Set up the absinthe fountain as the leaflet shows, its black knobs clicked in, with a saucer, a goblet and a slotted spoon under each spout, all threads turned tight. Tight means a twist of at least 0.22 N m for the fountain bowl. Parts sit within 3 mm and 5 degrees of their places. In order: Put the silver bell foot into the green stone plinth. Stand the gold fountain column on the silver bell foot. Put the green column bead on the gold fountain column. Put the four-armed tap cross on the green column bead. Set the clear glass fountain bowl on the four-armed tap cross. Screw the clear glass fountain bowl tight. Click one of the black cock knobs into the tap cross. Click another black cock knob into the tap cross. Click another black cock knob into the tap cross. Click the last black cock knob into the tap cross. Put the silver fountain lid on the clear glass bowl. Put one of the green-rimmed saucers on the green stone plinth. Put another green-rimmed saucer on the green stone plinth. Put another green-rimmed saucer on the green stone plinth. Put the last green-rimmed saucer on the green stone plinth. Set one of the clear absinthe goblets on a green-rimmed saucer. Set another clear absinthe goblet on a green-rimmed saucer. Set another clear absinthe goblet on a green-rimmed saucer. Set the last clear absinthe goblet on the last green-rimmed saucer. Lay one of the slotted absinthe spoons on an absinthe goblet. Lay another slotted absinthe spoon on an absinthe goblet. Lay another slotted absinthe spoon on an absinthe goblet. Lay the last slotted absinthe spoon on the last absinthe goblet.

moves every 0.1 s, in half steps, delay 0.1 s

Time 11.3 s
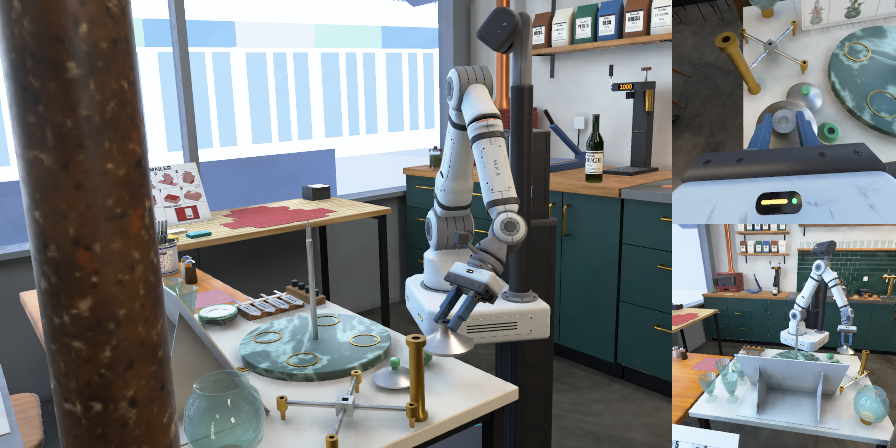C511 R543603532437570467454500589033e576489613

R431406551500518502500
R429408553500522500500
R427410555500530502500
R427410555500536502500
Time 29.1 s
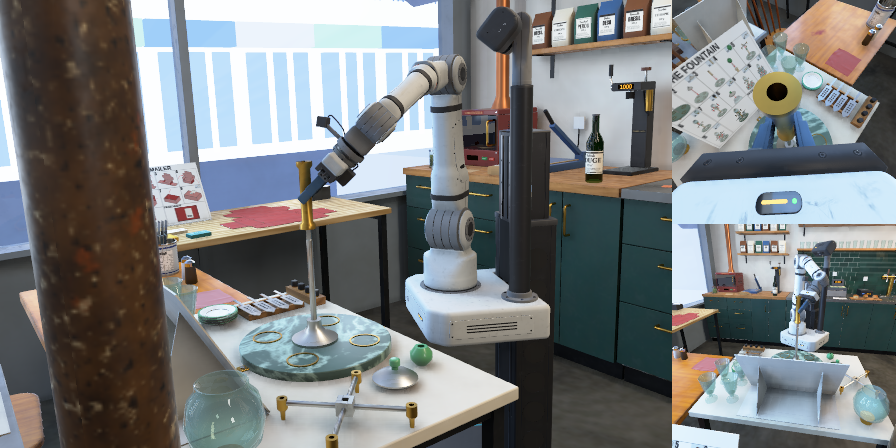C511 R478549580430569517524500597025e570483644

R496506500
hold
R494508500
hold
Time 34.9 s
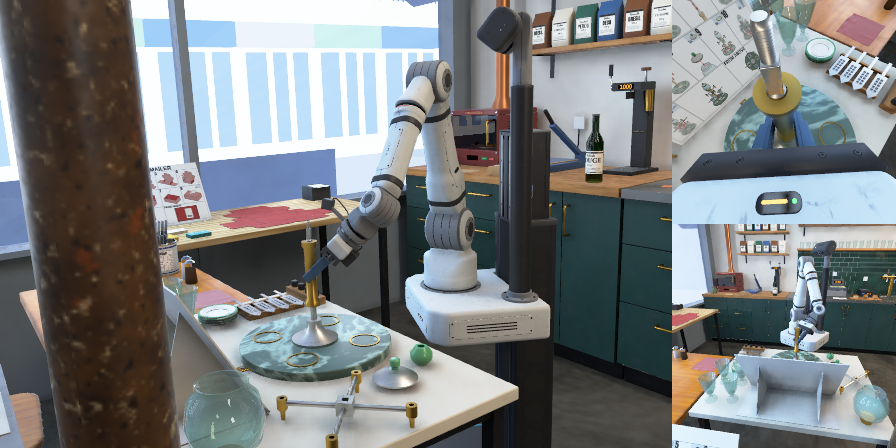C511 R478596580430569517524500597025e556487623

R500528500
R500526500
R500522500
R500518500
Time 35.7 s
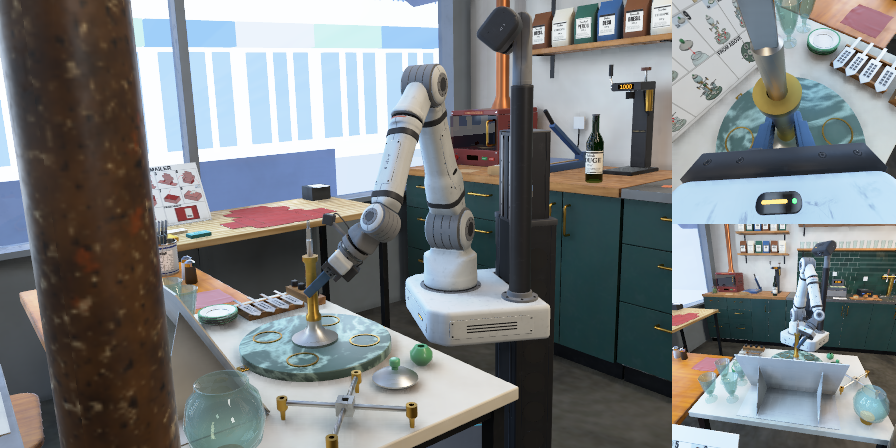C511 R478603580430569517523500597025e553489618

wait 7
R500498500500500500537
R500500500
hold
hold
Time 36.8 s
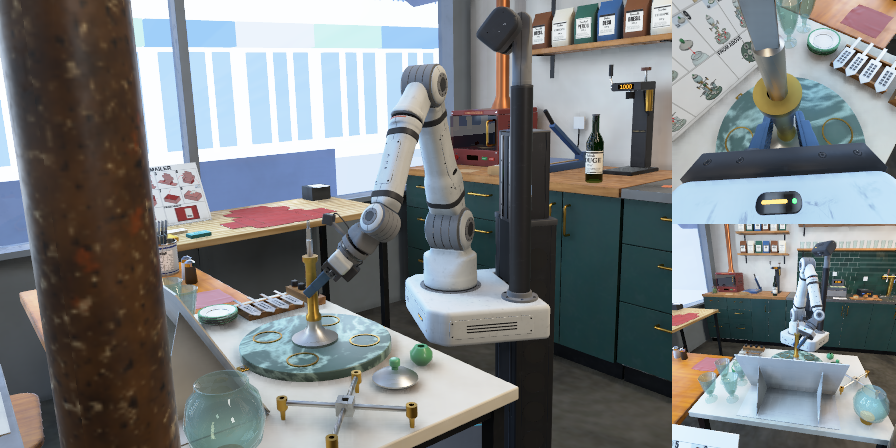C511 R478603580430569517523500597040e553489618

hold
hold
hold
hold
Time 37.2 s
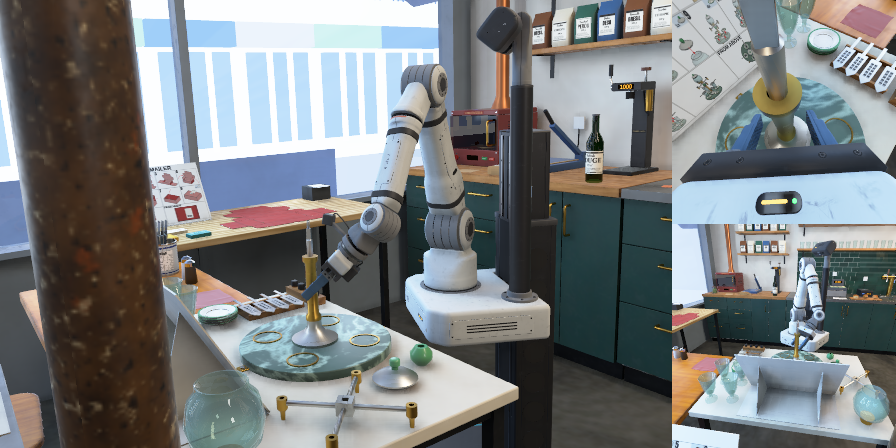C511 R478603580430569517523500597062e553489618

R522496496
R544492491
R562486485500500498500
R570484481498498494500
R582490471496488482500
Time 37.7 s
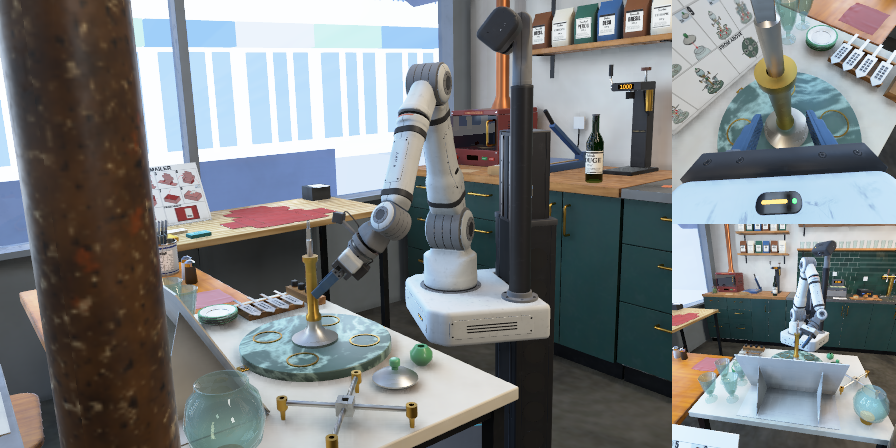C511 R487601578430570517523500597062e559488621

R591496461494480468513
R595506451495472458500
R595512443497468452500
R599522437499466452500
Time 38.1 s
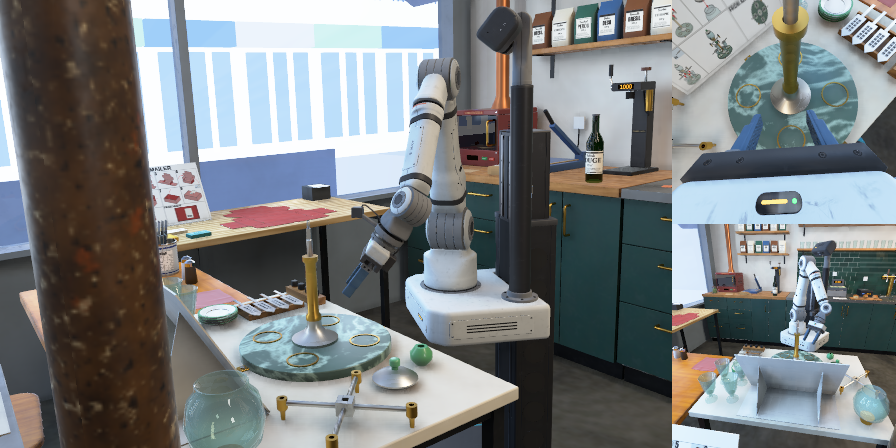C511 R505601570445583505508499600072e564485627

R599530433499466452500
R597544433503466452500
R591554437505466452500
R581566447507466456500
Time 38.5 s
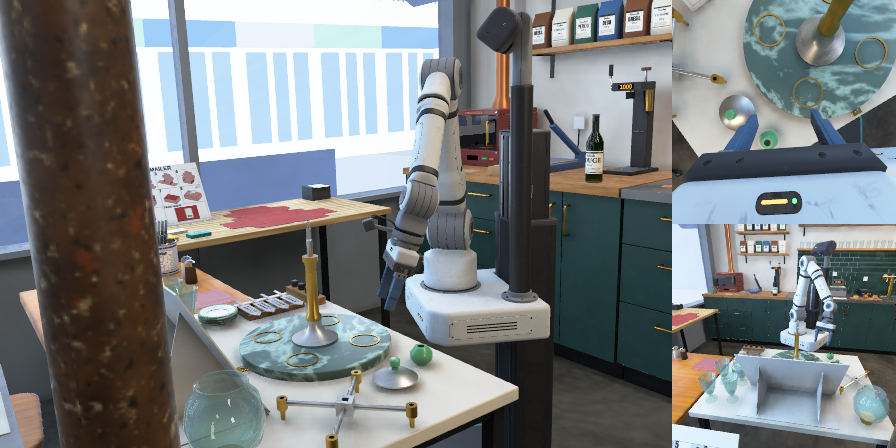C511 R522606559470595497488499599075e564486624

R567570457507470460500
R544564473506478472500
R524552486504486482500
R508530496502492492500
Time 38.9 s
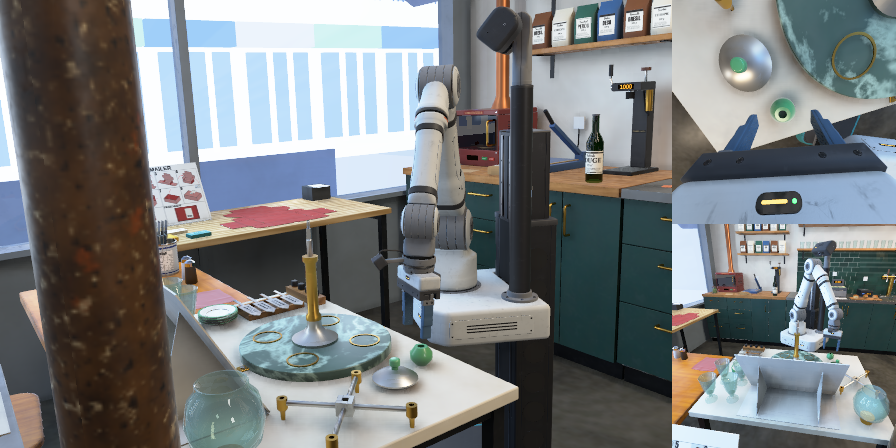C511 R536619550496600499469499595075e560491610

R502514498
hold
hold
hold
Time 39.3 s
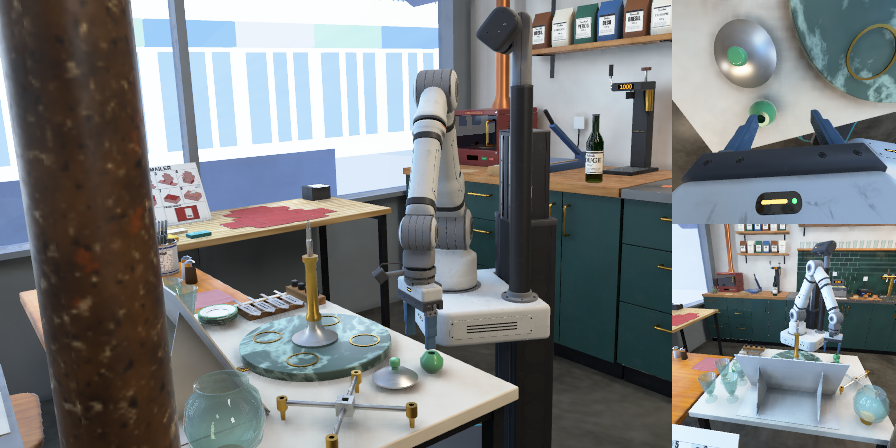C511 R537623549499600500466500594075e558493606

hold
R508490484
R515484464500498500500
R525486446500492498500
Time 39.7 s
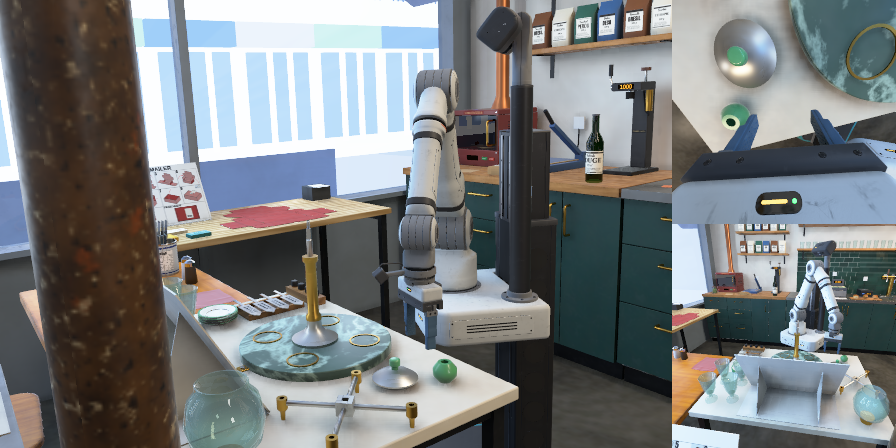C511 R538622547499600500466500594075e559493606

R529496440500486498500
R525506446500486498500
R519514458500490500500
R510512478
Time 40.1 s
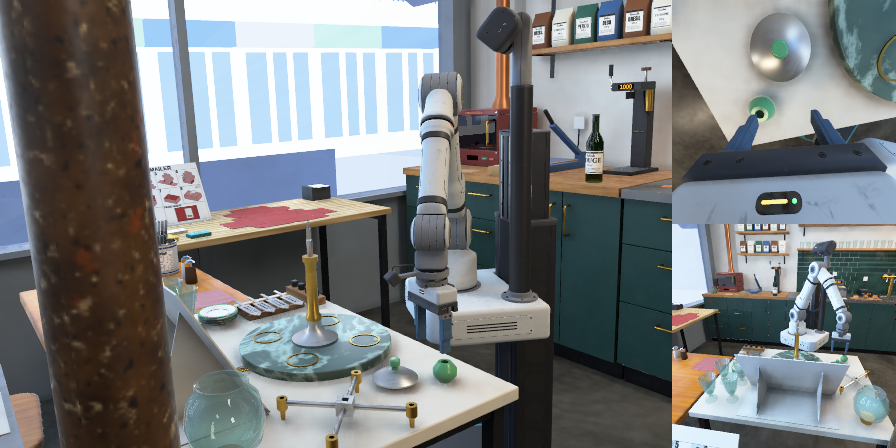C511 R543622536500600500458500591075e561497599

hold
hold
hold
hold
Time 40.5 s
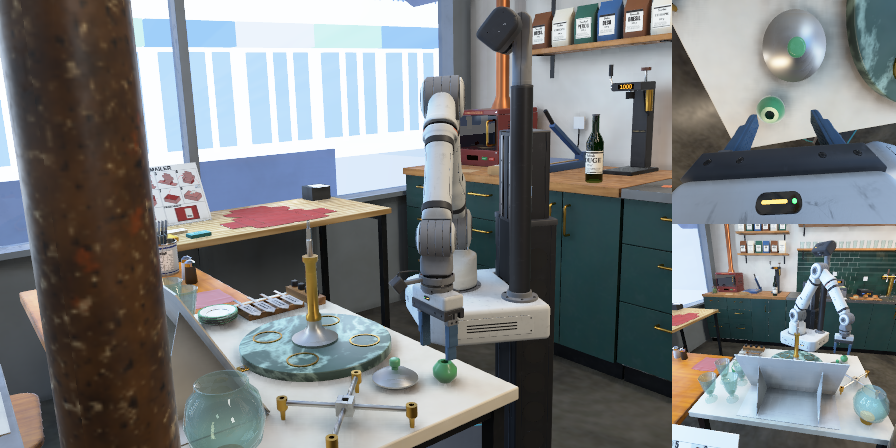C511 R544623535500600500457500590075e561497598

R506500488500498500500
R512500478500496500500
R514500472500494500500
R510500476
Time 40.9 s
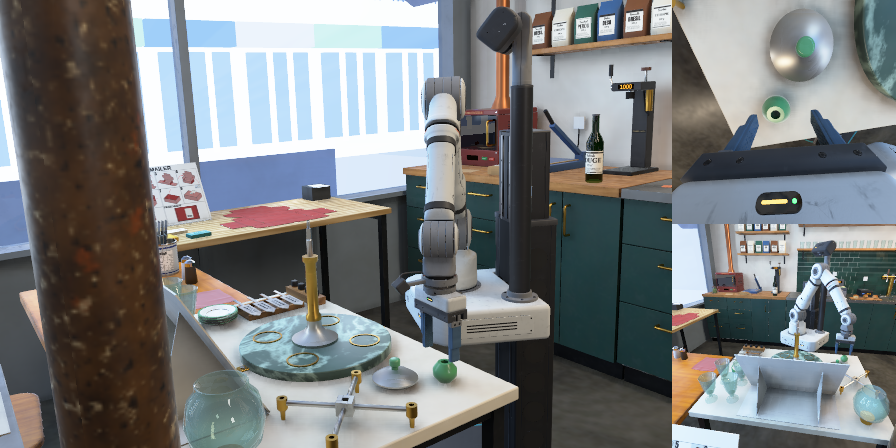C511 R546623531500600500455500589075e561498596

R506498486
hold
hold
hold
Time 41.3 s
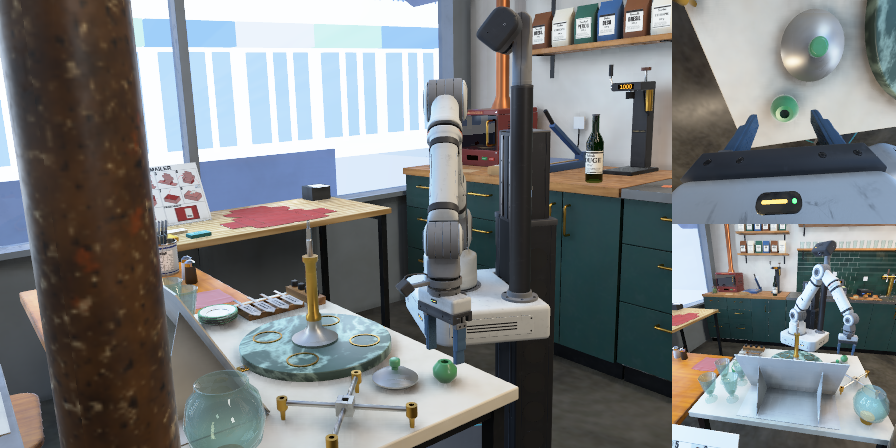C511 R546623529500600500454500589075e562499595

hold
R500514500
R500526500498498500500
R500532502
R500526502
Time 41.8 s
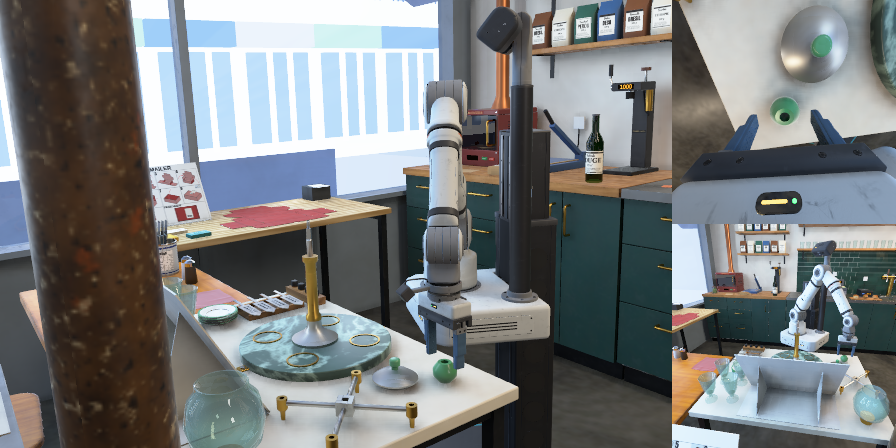C511 R546627529500600499454501589075e561500593

R500524500
R500524500
R500522500
R500518500
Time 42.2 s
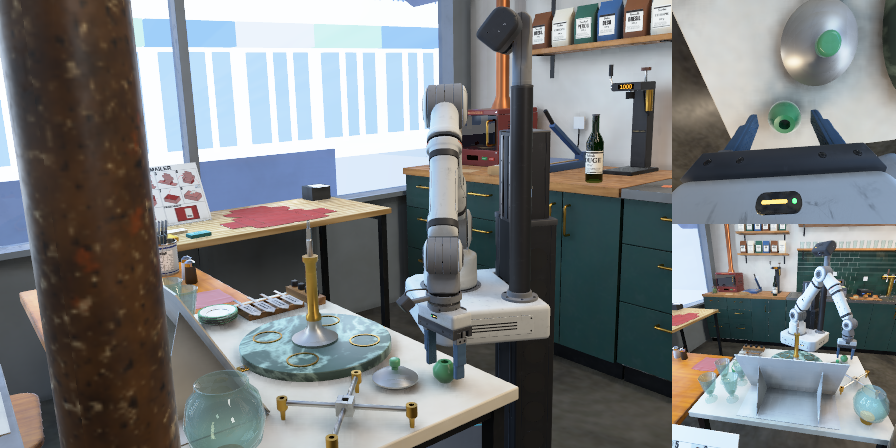C511 R546632529500600499454501589075e560502590

R500512500
hold
hold
R500500500500500500460
R500500500500500500460
